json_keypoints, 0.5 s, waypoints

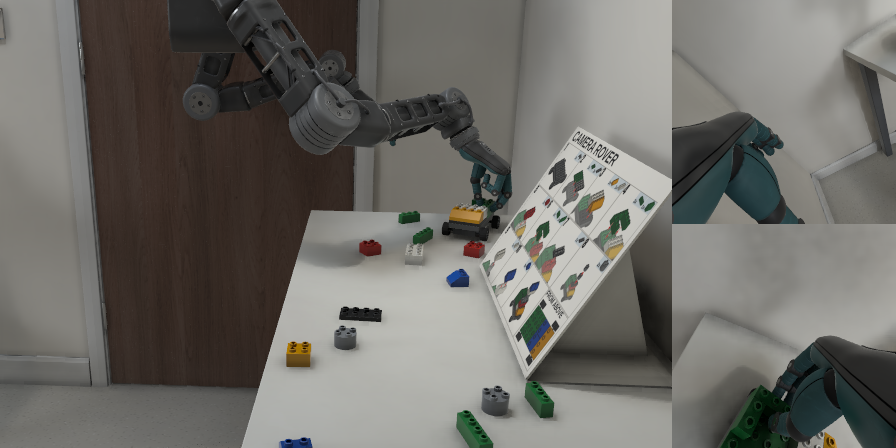R 575 -173 58, -3 -2 -100, 89 -45 -2, 13, tips 15 30 125, 24 59 126, 6 58 126, -10 43 56. L 361 232 121, 1 0 -100, -100 0 -1, 96, tips 15 12 123, 21 -106 124, 4 -106 125, -13 -107 122. Base. Camera 158 -1616 449, 6 96 -29, 100 -6 1
{"right": {"points": [578.1, -170.5, 178.0, 559.8, -165.2, 58.4, 589.6, -180.3, 57.8], "thumb": [14.9, 30.5, 124.8], "index": [23.8, 59.3, 125.8], "middle": [6.1, 58.3, 125.7], "ring": [-10.0, 43.1, 56.0]}, "left": {"points": [360.1, 231.5, 240.8, 302.9, 231.7, 120.4, 418.9, 232.1, 121.1], "thumb": [15.0, 12.0, 123.1], "index": [21.1, -105.7, 124.2], "middle": [4.0, -106.2, 125.3], "ring": [-12.6, -106.9, 121.5]}, "base": [0.0, 0.0, 0.000]}

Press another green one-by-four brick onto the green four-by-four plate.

{"right": {"points": [573.2, -172.7, 205.8, 547.2, -163.5, 86.3, 592.2, -186.4, 85.4], "thumb": [14.8, 24.1, 124.7], "index": [23.8, 69.3, 125.7], "middle": [6.1, 70.3, 125.7], "ring": [-9.9, 39.9, 64.4]}, "left": {"points": [360.6, 231.7, 240.4, 303.0, 231.5, 120.2, 419.0, 231.9, 120.6]}, "base": [0.2, 0.0, 0.000]}
